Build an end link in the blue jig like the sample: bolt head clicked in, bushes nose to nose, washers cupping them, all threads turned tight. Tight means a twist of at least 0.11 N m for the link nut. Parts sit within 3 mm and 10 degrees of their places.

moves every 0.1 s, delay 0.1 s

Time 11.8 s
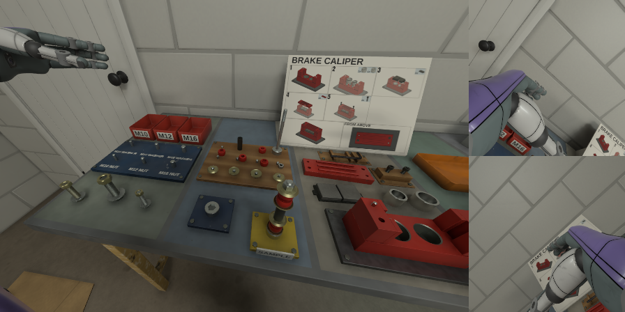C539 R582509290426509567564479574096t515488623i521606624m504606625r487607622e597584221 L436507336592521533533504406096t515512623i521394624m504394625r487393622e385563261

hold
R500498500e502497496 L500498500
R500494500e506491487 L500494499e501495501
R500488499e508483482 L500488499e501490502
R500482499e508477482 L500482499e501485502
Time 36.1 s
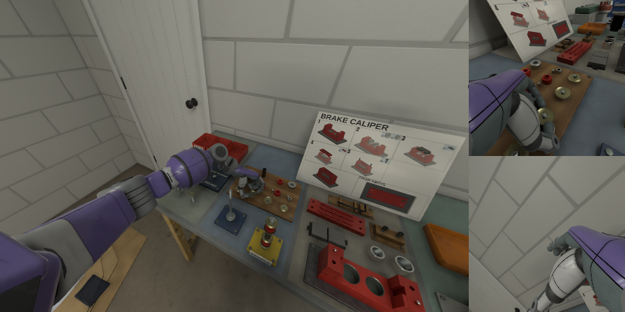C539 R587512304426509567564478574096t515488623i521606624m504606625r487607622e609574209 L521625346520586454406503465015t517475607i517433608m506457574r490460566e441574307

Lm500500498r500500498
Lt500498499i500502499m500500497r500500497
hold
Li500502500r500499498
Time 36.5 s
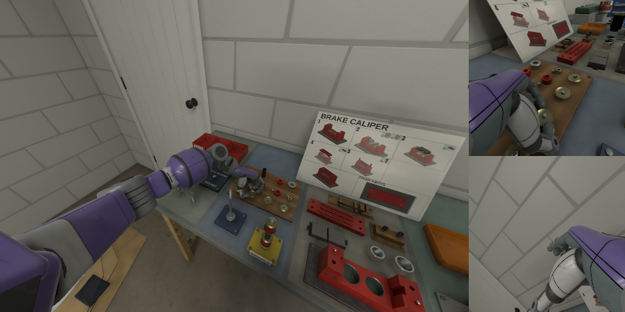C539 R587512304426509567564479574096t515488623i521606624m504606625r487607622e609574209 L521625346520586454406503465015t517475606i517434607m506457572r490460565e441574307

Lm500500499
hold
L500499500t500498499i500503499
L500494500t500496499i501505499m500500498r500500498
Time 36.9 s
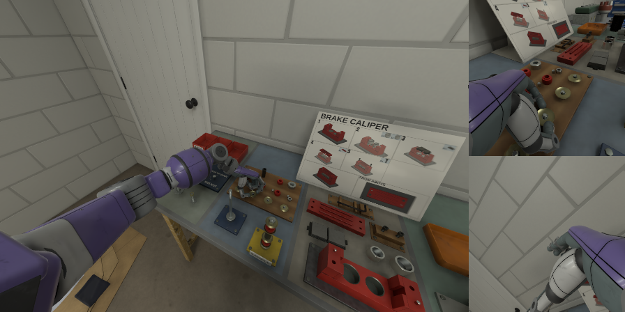C539 R587512304426509567564478574096t515488623i521606624m504606625r487607622e609574209 L521625346520586454406503465014t517474606i517434608m506457571r490459563e441574307

L500487500i501505498m500500497r500500497
L500477500t500496499i501506498m500500497e491490505
L500469500500499500500t500497499i500504498m500500497r500499497e488486506
L498460499501497501500t500499499i500503499m500499498
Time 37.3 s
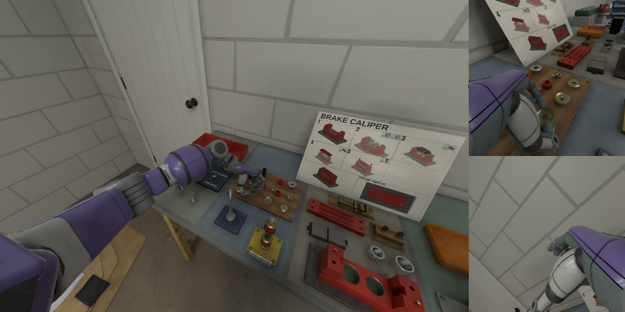C539 R587511304426509567564479574096t515488623i521606624m504606625r487607622e609574209 L521619346520587454406503465013t517474607i517434608m506457568r490459560e438572308

L497451497501495501500m500499500r500499500
L496449496501495500500t500498499r500500501
L494449495501494500500i501504498
L488453491502491501500t500497499
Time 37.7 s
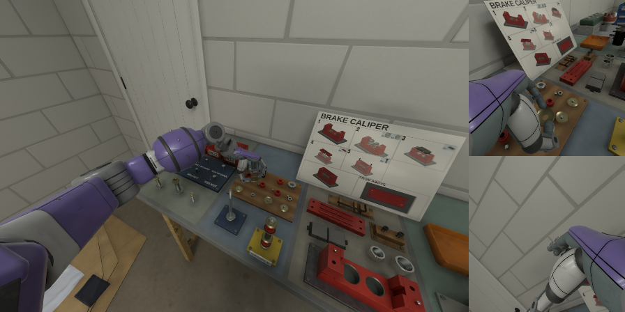C539 R587511304426509567564478574096t515488623i521606624m504606625r487607622e610574209 L520599345522588457409503459014t517474607i517434608m506456567r490458559e431565310

L480457486503488502500i501505498m500500499
L471472479503486502500m500500498r500500499
L466487474503484502500t500496498i501506498r500500498
L464497472503483502500m500500498r500499497
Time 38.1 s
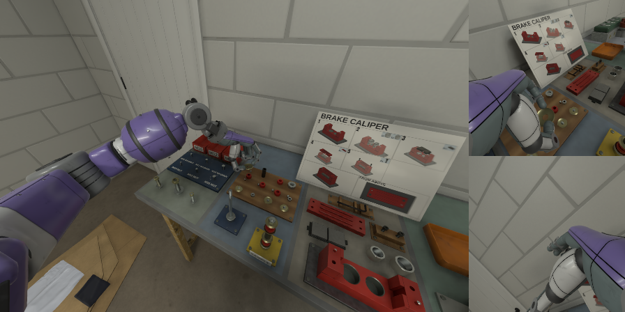C539 R587511304426509567564478574096t515488623i521606624m504606625r487607622e609574209 L512582340526590465417503444014t517474607i518434608m506456566r490458559e416557307

L465504473502483503500m500500498e455480468
L472510478501486503500e466482473
L481513484501490502500
L490510491t500497499i500505498
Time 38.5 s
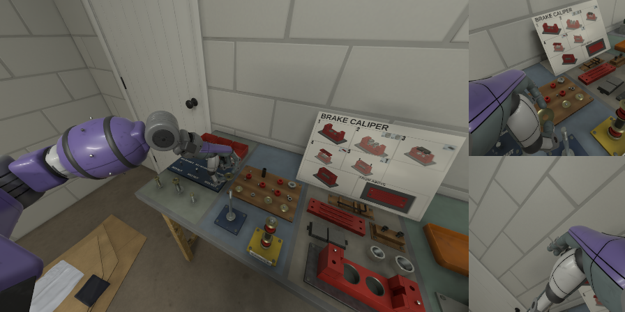C539 R587511304426509567564478574096t515488623i521606624m504606625r487607622e610574210 L498583330530592476433503426014t517474607i518434608m506456563r490457556e397550294

L497504497t500499499i500504498m500500501r500500501
Lm500500502r500501502
Lm500500503r500501503
L501500500500500501500m500500503
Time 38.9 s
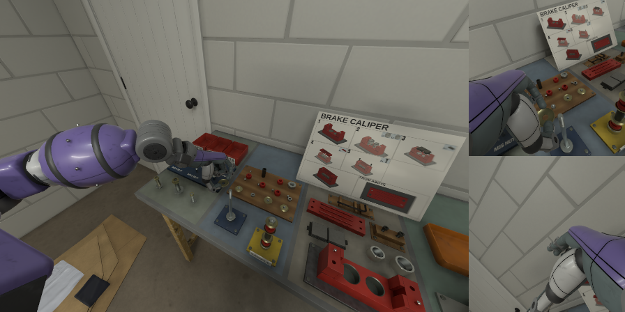C539 R587511304426509567564479574096t515488623i521606624m504606625r487607622e610574209 L495586327530593478436503423014t518474607i517434608m506456564r490457557e394548291

L505501497502500502500
L510502493503500504500
L512503491503499505500
L511504491503500505500
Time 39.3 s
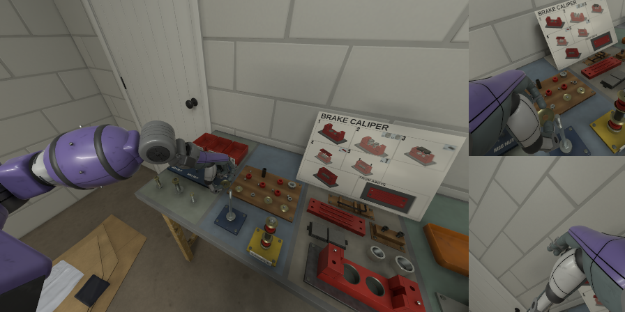C539 R587511304426509567564478574096t515488623i521606624m504606625r487607622e610574209 L497586326527594480436502423014t518474607i517434608m506456567r490458559e396550293

L507504495503500503500
L503504498501500501500m500501501r500501501
L501505499
L500505500
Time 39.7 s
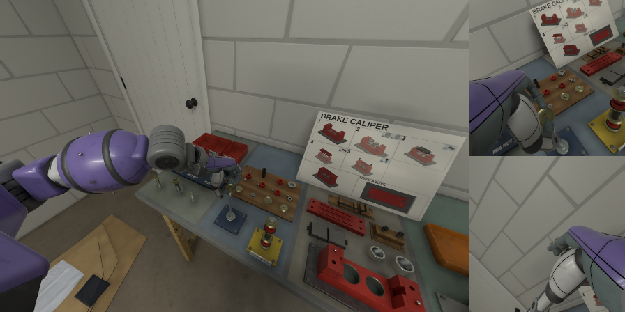C539 R587511304426509567564478574096t515488623i521606624m504606625r487607622e610574209 L500588324523596483436502423014t518474607i517434608m506456568r490459560e400553296

hold
hold
hold
L499506499
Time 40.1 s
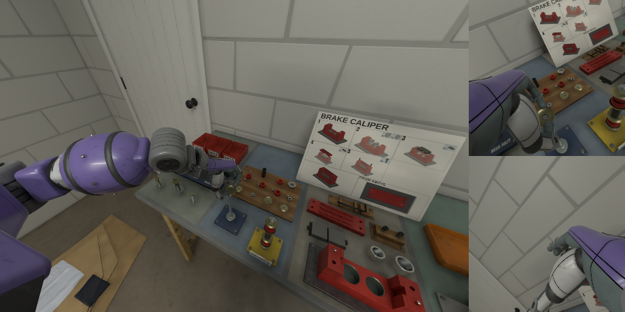C539 R587511304426509567564478574096t515488623i521606624m504606625r487607622e610574209 L500589324523596483436502423013t518474607i517434608m506457568r490459560e400553295

L499511499
L499516499499500498500
L499521499498500496500
L499528499498500497500
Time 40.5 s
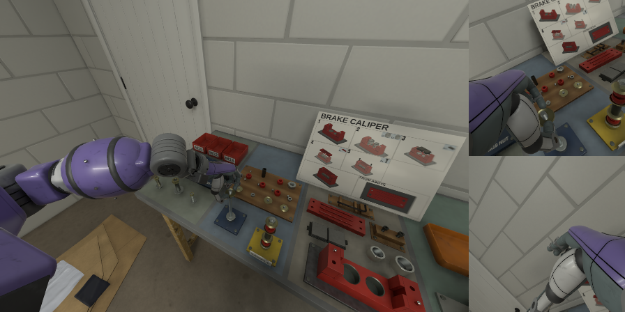C539 R587511304426509567564479574096t515488623i521606624m504606625r487607622e609574209 L500594323524595483436502423013t518474607i517434608m506457568r490459560e399554294

L500532500498500498500
L501534500
L500535500
L499535500
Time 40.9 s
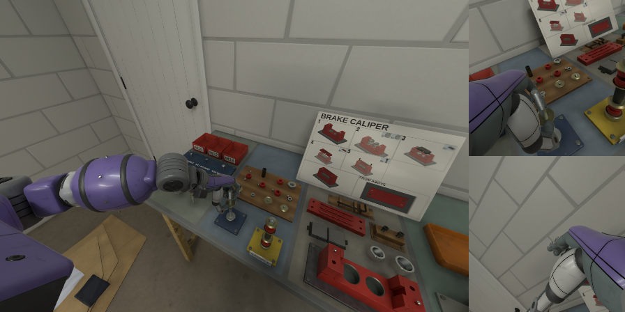C539 R587511304426509567564479574096t515488623i521606624m504606625r487607622e610574209 L500607323527594480436502423013t518474607i517434608m506457568r490459560e399559291

L500533500
L500526500
L500516500i501503499e502504499
L500507500t500499500i500501500e501500501
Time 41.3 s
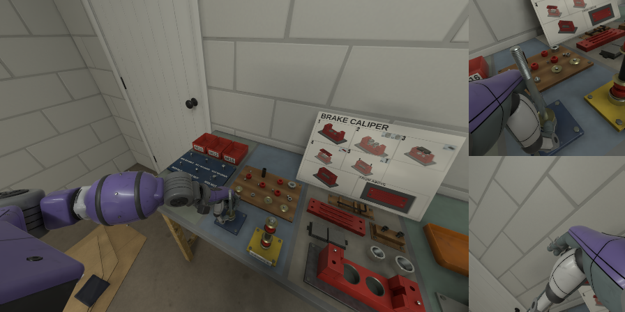C539 R587511304426509567564479574096t515488623i521606624m504606625r487607622e610574209 L500620323528594480436502423013t518474607i517434608m506457568r490459560e400564289

L500502500t500501500i500499500
Lt500502500
Lt500503500i500498500
Lt499503500i499496500m500500501r500500501
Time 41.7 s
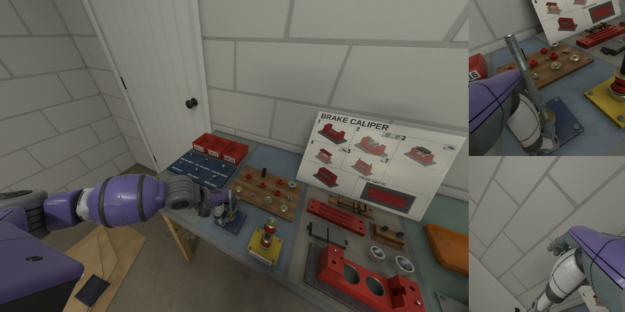C539 R587511304426509567564479574096t515488623i521606624m504606625r487607622e610574209 L500622323528594480436502423015t518475607i517433608m506457568r490459560e400564290

Lm500500503r500501503
Li500498499m500500504r500501504
Lm500500504r500500504
Lt500499500m500500503r500500503
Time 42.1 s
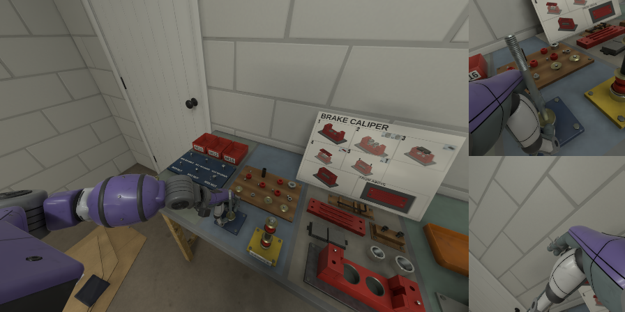C539 R587511304426509567564478574096t515488623i521606624m504606625r487607622e610574209 L500622323528594480436502423019t517478607i517430608m506457571r490460563e400564290

hold
hold
L495495504498500498500t500502499i500497500
L489490509496500495500t500500499i500501500
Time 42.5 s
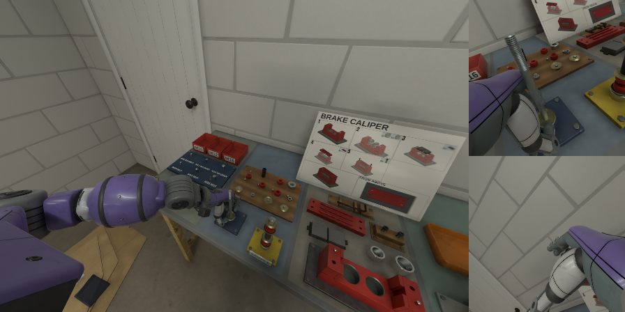C539 R587511304426509567564479574096t515488623i521606624m504606625r487607622e609574209 L500622323528594480436502423019t517477607i517429607m506457574r490460566e400564290

L484486517494499491500t500499500i500501500
L484486522492497489500
L494489529494490492500
L507495532497485496500
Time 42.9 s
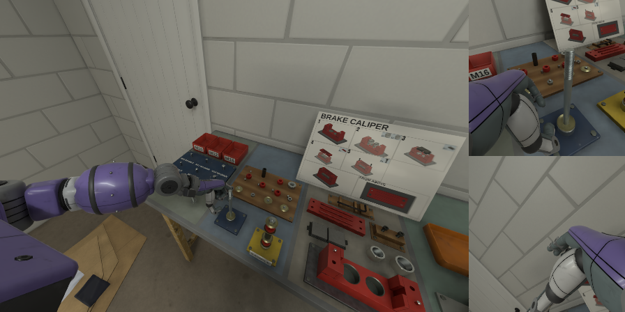C539 R587511304426509567564478574096t515488623i521606624m504606625r487607622e610574209 L494616333542587473442502419018t517476607i517430607m506457574r490460566e397558290

L514497533499482498500
L515498533500482499500
L515498533500481499500
L515498533500481499500
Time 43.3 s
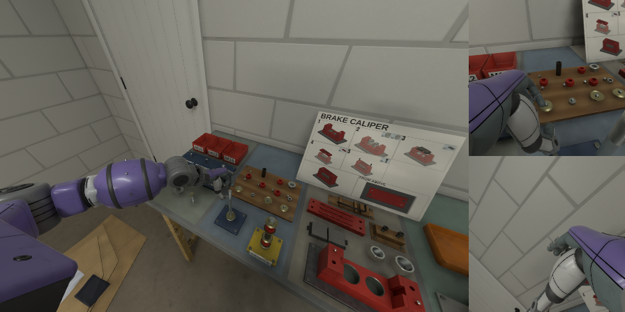C539 R587511304426509567564479574096t515488623i521606624m504606625r487607622e610574209 L500615346549586482462502408018t517476607i517430607m506457574r490460566e402563292

L516498533500481499500
L516499533501482499500
L516499533501482499500e530516511
L515498531500482499500
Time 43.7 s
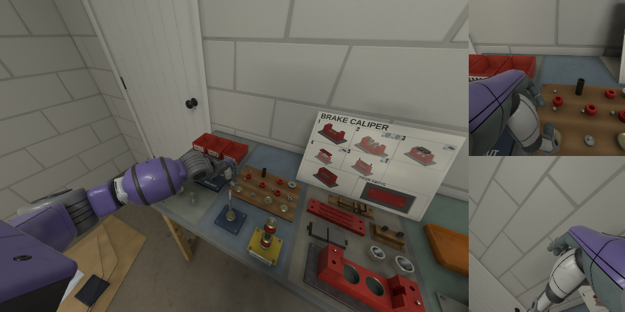C539 R587511304426509567564479574096t515488623i521606624m504606625r487607622e610574209 L507614361553584496488502401018t517476607i517430607m506457574r490460566e413572296

L513498526500484499500
L509499520501488500500
L505500510501494500500
L502499503
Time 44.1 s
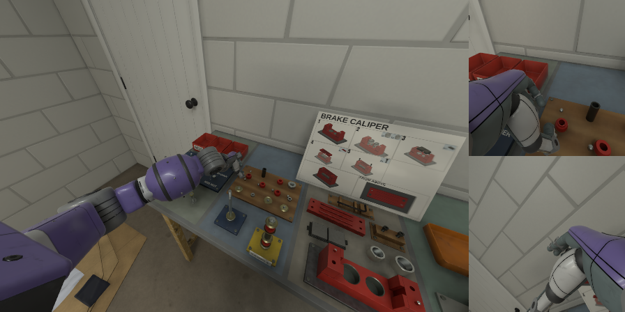C539 R587511304426509567564479574096t515488623i521606624m504606625r487607622e609574209 L512613371554584507509502400018t517476607i517430607m506457574r490460566e425577300

hold
hold
L508508501
L516515501
L518519501
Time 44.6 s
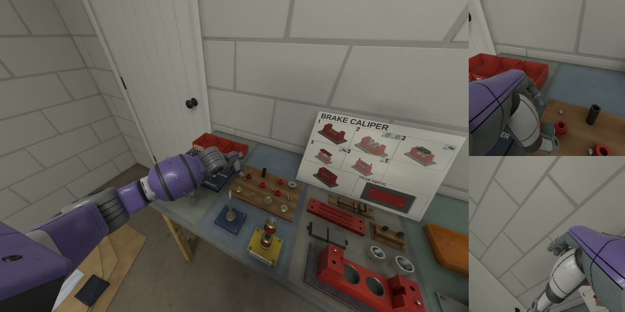C539 R587511304426509567564478574096t515488623i521606624m504606625r487607622e610574209 L515615372554584507509502400018t517476607i517430607m506457574r490460566e429579300

L515519501
L509519501
L504517500
L501511500
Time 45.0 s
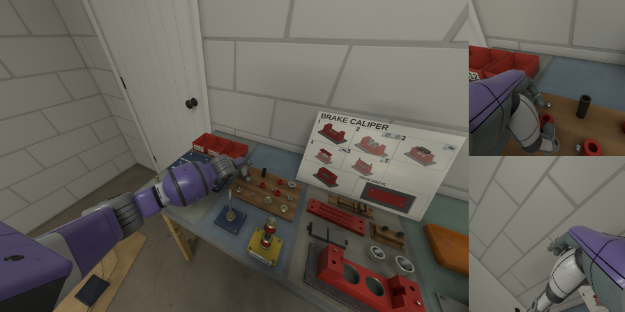C539 R587511304426509567564479574096t515488623i521606624m504606625r487607622e609574209 L520622372554584507509503400018t517476607i517430607m506457574r490460566e434582300

L501503500
hold
Lt500498500i500502500
Lt500496500i500505500
hold
